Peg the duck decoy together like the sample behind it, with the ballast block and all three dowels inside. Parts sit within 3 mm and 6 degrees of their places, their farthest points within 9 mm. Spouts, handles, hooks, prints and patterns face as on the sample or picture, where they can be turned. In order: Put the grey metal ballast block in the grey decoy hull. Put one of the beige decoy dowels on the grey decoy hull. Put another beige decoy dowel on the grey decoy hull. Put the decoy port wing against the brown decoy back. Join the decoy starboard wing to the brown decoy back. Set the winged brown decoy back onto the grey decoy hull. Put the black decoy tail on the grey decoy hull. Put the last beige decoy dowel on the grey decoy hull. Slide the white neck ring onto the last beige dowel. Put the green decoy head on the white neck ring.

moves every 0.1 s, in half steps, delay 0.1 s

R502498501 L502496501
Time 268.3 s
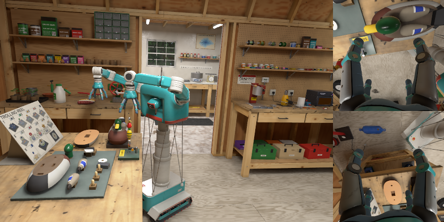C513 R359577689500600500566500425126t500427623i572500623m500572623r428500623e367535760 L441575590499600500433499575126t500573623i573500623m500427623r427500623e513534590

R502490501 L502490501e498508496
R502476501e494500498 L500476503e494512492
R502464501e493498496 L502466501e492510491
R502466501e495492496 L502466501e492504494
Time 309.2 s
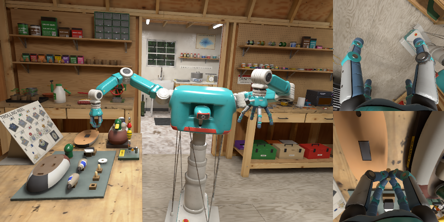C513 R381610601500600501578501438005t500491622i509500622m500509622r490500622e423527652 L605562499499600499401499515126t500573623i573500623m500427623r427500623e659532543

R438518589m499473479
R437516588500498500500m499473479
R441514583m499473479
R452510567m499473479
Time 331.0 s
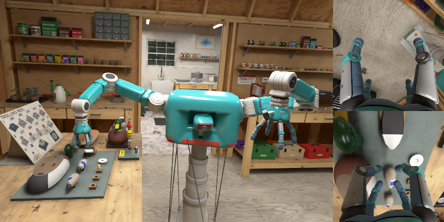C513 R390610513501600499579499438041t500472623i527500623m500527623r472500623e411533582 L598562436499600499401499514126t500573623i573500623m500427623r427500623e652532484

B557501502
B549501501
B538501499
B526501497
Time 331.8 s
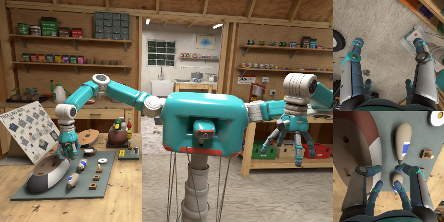C513 R387610485501600499579499439041t500472623i527500623m500527623r472500623e407533551 L595562410499600499401499513126t500573623i573500623m500427623r427500623e648532455

hold
hold
hold
hold
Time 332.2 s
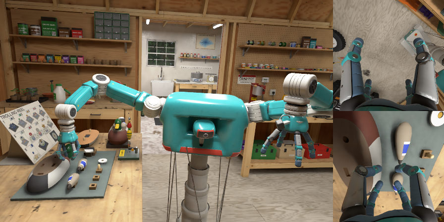C513 R387610485501600499579499439041t500472623i527500623m500527623r472500623e407533551 L595562410499600499401499513126t500573623i573500623m500427623r427500623e648532455

hold
hold
R513500482t500498500i503500500m500503500r497500500
R525504461t500496500i505500500m500505500r496500500
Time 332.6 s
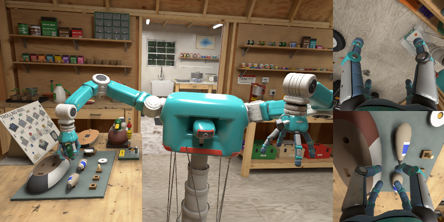C513 R388611484500600499579499439042t500472623i528500623m500528623r472500623e406533550 L595562410499600499401499513126t500573623i573500623m500427623r427500623e648532455

R540512437t500493500i507500500m500507500r493500500
R546518426502502501500t500496500i504500500m500504500r496500500
R540522437t500494500i506500500m500506500r494500500
R526520459
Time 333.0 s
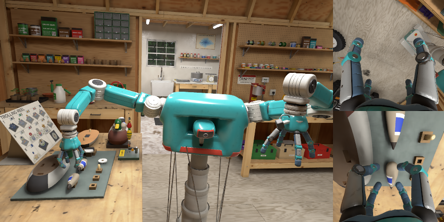C513 R396614471500600500579500438053t500466623i533500623m500533623r467500623e404539542 L595563410499600499401499513126t500573623i573500623m500427623r427500623e648532455

R513512482t500497500
R505504494
hold
hold
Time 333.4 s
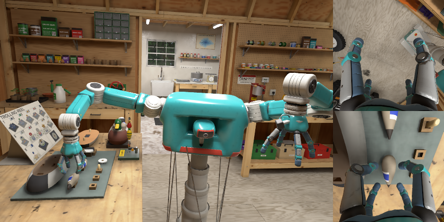C513 R398617467500600500579500438061t500463623i537500623m500537623r463500623e403543537 L595562410499600499401499513126t500573623i573500623m500427623r427500623e648532455

hold
hold
hold
R502512501500502500500
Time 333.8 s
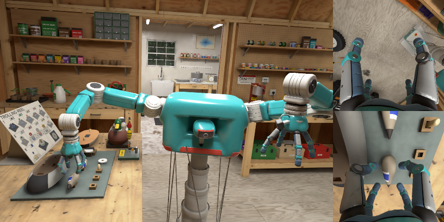C513 R398617467500600500579500438061t500463623i537500623m500537623r463500623e403543537 L595562410499600499401499513126t500573623i573500623m500427623r427500623e648532455

R502526501
R502538501500502500500
R502540501t500504500i496500500m500496500r505500500
R500532503t500505500i495500500m500495500
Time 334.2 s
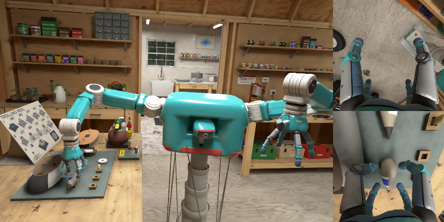C513 R399624467500600500578500437060t500463623i537500623m500537623r464500623e403545535 L595562410499600499401499513126t500573623i573500623m500427623r427500623e648532455

R500522503t500505500i495500500r505500500
R499510502t500505500i495500500m500495500r505500500
R500502500t500503499i496500499m500496499r505500499
Rt500511497i484500495m500484495r516500495
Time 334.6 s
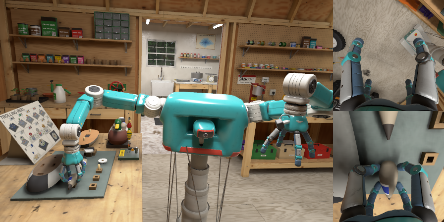C513 R398628467500600500578500437050t500469623i532500623m500532623r469500623e403547534 L595562410499600499401499513126t500573623i573500623m500427623r427500623e648532455

Rt500519492i472500488m500473488r527500488
Rt500522490i468500484m500469485r531500484
Ri470500485
Rm500471486r530500485
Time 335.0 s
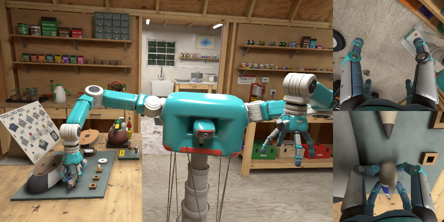C513 R399628467500600500578500437045t500471622i530500622m500530622r471500622e403547534 L595562410499600499401499513126t500573623i573500623m500427623r427500623e648532455

Rt500520491i470500486
hold
hold
R500476503
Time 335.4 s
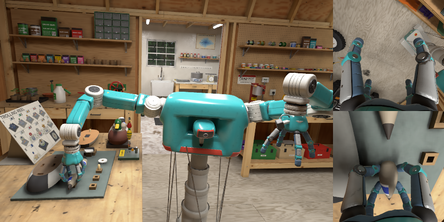C513 R399628467500600500578500437045t500471622i530500622m500530622r471500622e403547534 L595562410499600499401499513126t500573623i573500623m500427623r427500623e648532455

R497452503
R485432506
R468426513
R442430522499502502500
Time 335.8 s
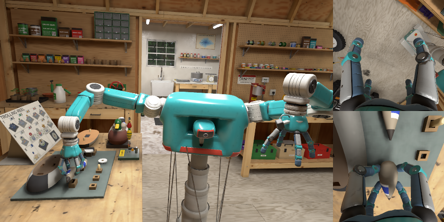C513 R395616468500600500578500437045t500471622i530500622m500530622r471500622e403542538 L595562410499600499401499513126t500573623i573500623m500427623r427500623e648532455

R422442528
R408462532
R402480536
R400494536
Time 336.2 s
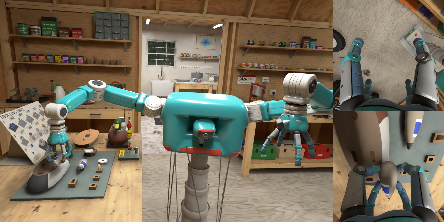C513 R376607475500600499577500436045t500471622i530500622m500530622r471500622e404540541 L595562410499600499401499513126t500573623i573500623m500427623r427500623e648532455

R404502534499502502500
R424506528
R449504517
R473500511
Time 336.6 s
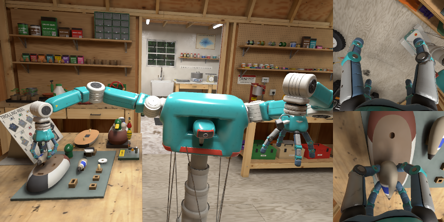C513 R360608481499600499577500436045t500471622i530500622m500530622r471500622e403543538 L595562410499600499401499513126t500573623i573500623m500427623r427500623e648532455

R488498505
hold
hold
hold
hold
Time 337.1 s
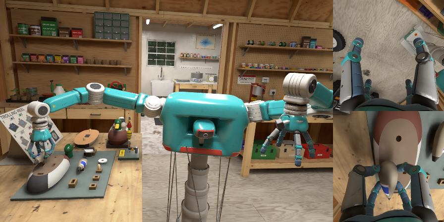C513 R358608481499600499577500436045t500471622i530500622m500530622r471500622e403543538 L595562410499600499401499513126t500573623i573500623m500427623r427500623e648532455

hold
R502508504502502501500t500529484i460500474m500460475r540500474
R501520506503502503500t500532482i457500470m500457471r543500470
R501522506t500532481i456500469m500456469r544500468
R500518503
R502516501
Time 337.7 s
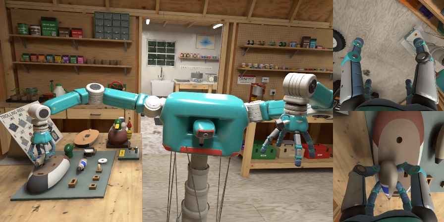C513 R358612482498600501576502435045t500471622i529500622m500530622r471500622e403544538 L595562410499600499401499513126t500573623i573500623m500427623r427500623e648532455

R502512501
R502506501
hold
hold
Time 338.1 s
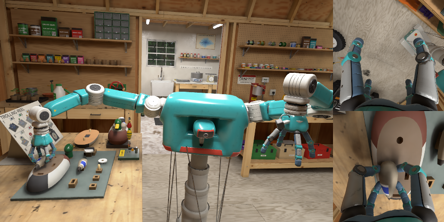C513 R358614482497600500576502435045t500471622i529500622m500530622r471500622e403545538 L595562410499600499401499513126t500573623i573500623m500427623r427500623e648532455

R500510500
R500518500
R502524501
R500528500
hold
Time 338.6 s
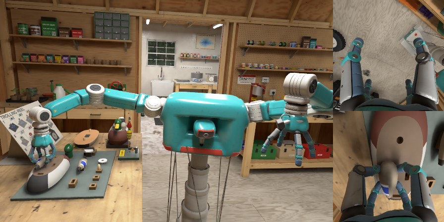C513 R358616482497600500576502435045t500471622i529500622m500530622r471500622e403546537 L595562410499600499401499513126t500573623i573500623m500427623r427500623e648532455

R500514503
hold
hold
R500514503
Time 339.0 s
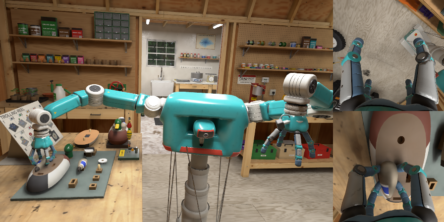C513 R358617482498600500576502435045t500471622i529500622m500530622r471500622e403546537 L595563410499600499401499513126t500573623i573500623m500427623r427500623e648532455

R500522503
R500528503
R500534503
hold
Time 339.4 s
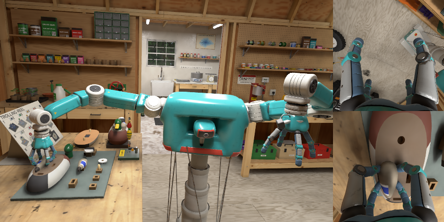C513 R358617482497600499576501435045t500471622i529500622m500530622r471500622e403546537 L596562410499600499401499513126t500573623i573500623m500427623r427500623e648532455

R500536500
hold
R502534501503500500500
hold
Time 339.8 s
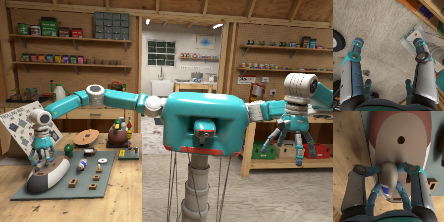C513 R358618482497600499576501435045t500471622i529500622m500530622r471500622e403547537 L596562410499600499401499513126t500573623i573500623m500427623r427500623e648532455

hold
R499516502t500525488i465500480m500464480r536500479
R499502502t500509497i486500496m500486496r514500496
R500498503t500499500i501500500m500501500r499500500
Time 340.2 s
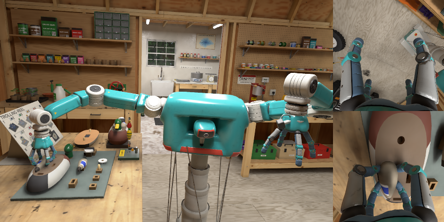C513 R358617482498600500576502435045t500471622i529500622m500530622r471500622e403547537 L596563410499600499401499513126t500573623i573500623m500427623r427500623e648532455

Rt500498500i501500500m500502500r498500500
Rt500497500i502500500m500503500r497500500
Rt500497500i502500500m500503500r497500500
R500498500i502500500
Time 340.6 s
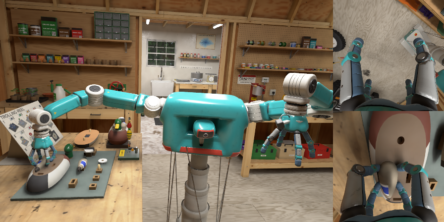C513 R358617482498600500576502435051t500468622i532500622m500533622r468500623e403546537 L595562410499600499401499513126t500573623i573500623m500427623r427500623e648532455

Rt500499500i503500500m500502500
Rm500502500
Rt500501500m500502500
Rm500501500
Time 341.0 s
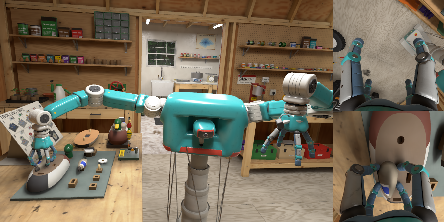C513 R358617482498600501576502435055t500466622i534500622m500534622r466500623e403546537 L595562410499600499401499513126t500573623i573500623m500427623r427500623e648532455

Ri499500500
Ri499500500
Rm500499500
R500496503
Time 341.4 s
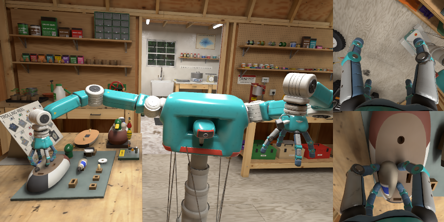C513 R358617482498600501576502435054t500467622i534500622m500535622r466500623e403546537 L595562410499600499401499513126t500573623i573500623m500427623r427500623e648532455

R500480503
R502464504t500499500i501500500m500501500r498500500
R511460509t500497501i502500501m500502501
R524468515i503500501r498500500
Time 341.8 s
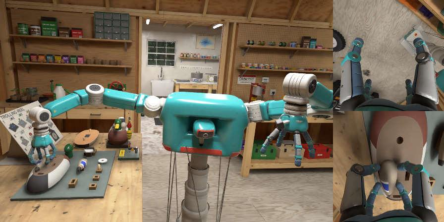C513 R358614482498600501576502435054t500467622i534500622m500534622r466500623e403545538 L595562410499600499401499513126t500573623i573500623m500427623r427500623e648532455

R547470531498498499500t500497501
R567472545
R580476554500498497500m500501500r499500500
R584482555e529448566
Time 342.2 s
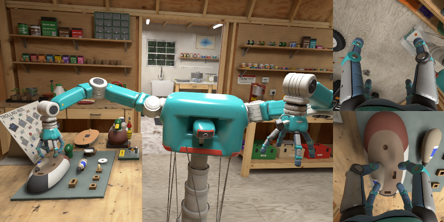C513 R370607489498600500576502436059t500463623i536500623m500536623r464500623e407532551 L595562410499600499401499513126t500573623i573500623m500427623r427500623e648532455

R586494556501498498500
R583508554500496497500
R572528547
R557544537500498497500
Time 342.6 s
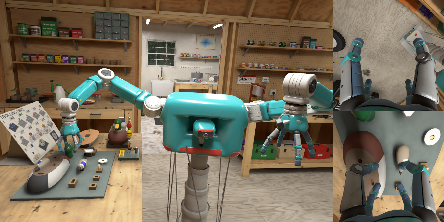C513 R387607501499600500578501437060t500463623i536500623m500537623r463500623e413524563 L595562410499600499401499513126t500573623i573500623m500427623r427500623e648532455

R533548523
R514540509
R506524502
R502510501500498500500
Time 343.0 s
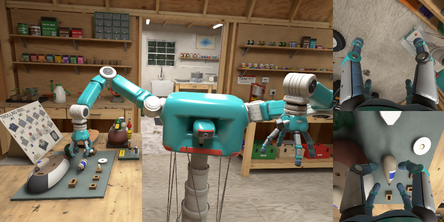C513 R394617504500600500578500438060t500463623i536500623m500537623r463500623e413524562 L595562410499600499401499513126t500573623i573500623m500427623r427500623e648532455

hold
hold
hold
hold
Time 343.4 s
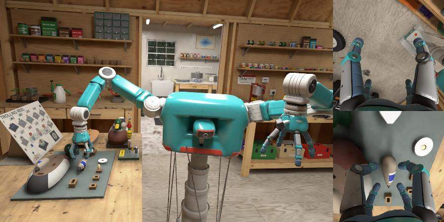C513 R394618505500600500579500438060t500463623i536500623m500537623r463500623e413524562 L595562410499600499401499513126t500573623i573500623m500427623r427500623e648532455

hold
R502512501500502500500
R503526503
R502536504501502498500
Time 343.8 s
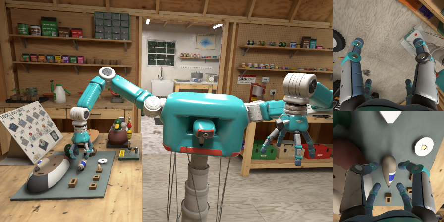C513 R394620505500600500578500438060t500463623i536500623m500537623r463500623e412525561 L595562410499600499401499513126t500573623i573500623m500427623r427500623e648532455

R502538501t500504500i496500500m500496500r504500500
R500532500t500505500i495500500m500495500
R499522502t500505500r504500500
R502510501t500504500i496500500m500495500r504500500
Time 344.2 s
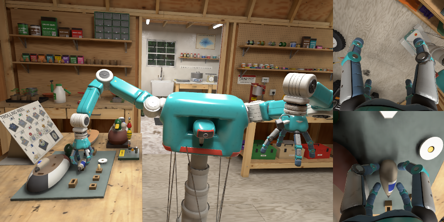C513 R394627505500600501578500437055t500466623i534500623m500535623r466500623e410527558 L595562410499600499401499513126t500573623i573500623m500427623r427500623e648532455

R502502501t500504499i494500499m500494499r506500499
Rt500513496i482500494m500482494r518500495
Rt500521492i471500487m500472488r528500488
Rt500523490i469500484m500470485r530500485
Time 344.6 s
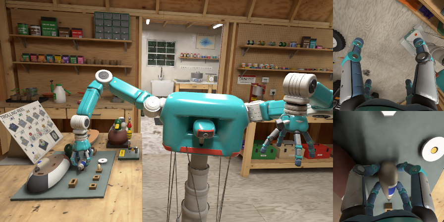C513 R394628505500600500578500437048t500469623i530500623m500531623r469500623e410528558 L595562410499600499401499513126t500573623i573500623m500427623r427500623e648532455

Ri470500485m500471486
Ri471500486
Rt500521491r529500486
hold
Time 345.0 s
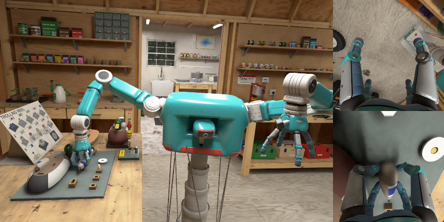C513 R394628505500600501578500437046t500470622i529500622m500530622r470500622e410528558 L595562410499600499401499513126t500573623i573500623m500427623r427500623e648532455

hold
R500476500
R498452499
R488428490
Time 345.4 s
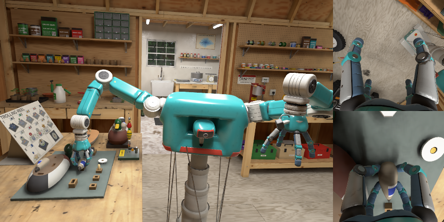C513 R394625505500600501578500437046t500470622i529500622m500530622r470500622e411526559 L595562410499600499401499513126t500573623i573500623m500427623r427500623e648532455

R474418478500502500500
R454426462
R437444445502502501500
R425470434
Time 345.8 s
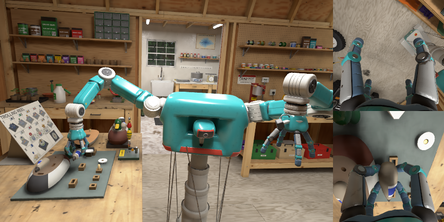C513 R389611500500600501577500437046t500470622i529500622m500530622r470500622e412525560 L595562410499600499401499513126t500573623i573500623m500427623r427500623e648532455

R423490433502502501500
R438500446
R458502463
R477502481
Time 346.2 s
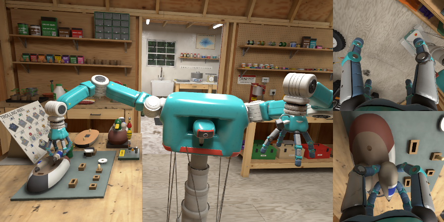C513 R373608485500600502576501435046t500470622i529500622m500530622r470500622e405537546 L595563410499600499401499513126t500573623i573500623m500427623r427500623e648532455

R489500491
hold
R499496502499500502500
hold
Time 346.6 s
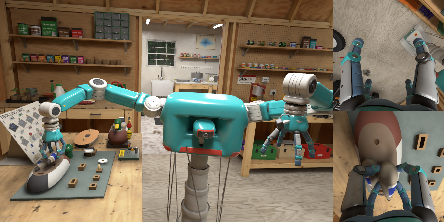C513 R370609483500600502576501436046t500470622i529500622m500530622r470500622e404538545 L595562410499600499401499513126t500573623i573500623m500427623r427500623e648532455

R500498503
hold
hold
Ri471499486r529499486
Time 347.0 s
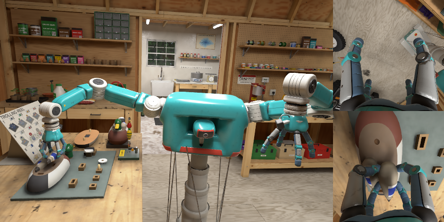C513 R370609483499600502576502435046t500470622i529500622m500530622r470500622e404538545 L595562410499600499401499513126t500573623i573500623m500427623r427500623e648532455

Ri471499486r529499486
R502500501t500525488i466499482m500466483r534499482
R500510500502500501500t500532481i458499471m500458472r542499471
R500520500t500533480i457499470m500457471r544499469
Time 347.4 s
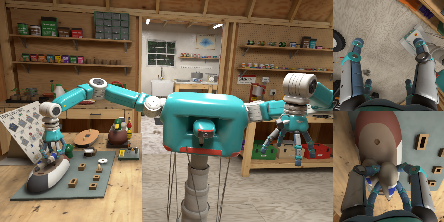C513 R370609483499600502576502435046t500470622i529500622m500530622r470500622e404538544 L595562410499600499401499513126t500573623i573500623m500427623r427500623e648532455

R500522500i457499470r544499469
R499518502i457499470r543499470
R499516502i457499470r543499470
R500512500i457499470r543499470
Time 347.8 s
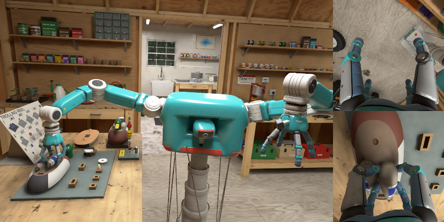C513 R370614483499600502576503435045t500471622i529500622m500529622r470500622e404540543 L595562410499600499401499513126t500573623i573500623m500427623r427500623e648532455

R502506501i457499470r543499469
hold
hold
R502510501t500532481i457499470r543499470
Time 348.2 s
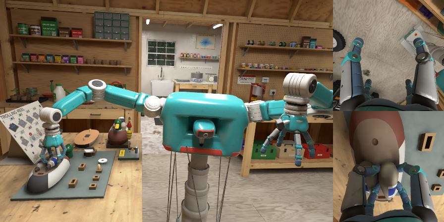C513 R370615483498600502576503435045t500471622i529500622m500529622r470500622e404540543 L595562410499600499401499513126t500573623i573500623m500427623r427500623e648532455

R502516501
R502518501
R502520501
Ri457499470r543499470
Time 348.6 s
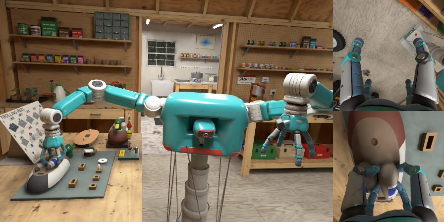C513 R370616483498600501576502435045t500471622i529500622m500529622r470500622e404540543 L595562410499600499401499513126t500573623i573500623m500427623r427500623e648532455

Ri457499470m499457472r543499470
Ri457499470m499457472r543499470
Ri457499470m499457472r543499470
R502512501i457499470m499457472r543499470
R502518501i457499470m499457472r543499470
R502526501i457499470m499457472r543499470
